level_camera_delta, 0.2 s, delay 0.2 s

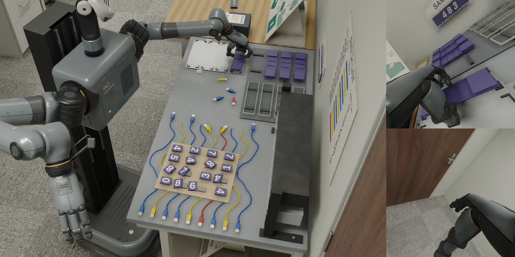R -298 983 615, -1 100 0, 31 0 -95, 96, tips 17 -13 122, 29 106 123, 6 107 125, -18 107 121. L 199 1283 1656, 1 100 -2, -100 1 2, 26, tips 17 -18 108, 27 -75 109, 6 -45 64, -14 -42 57. Base. Camera 1296, -1 73 68, 100 1 0

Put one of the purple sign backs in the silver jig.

R500500500 L500506500500500500485t501493499i499507498m500499500r500500500 B500500500
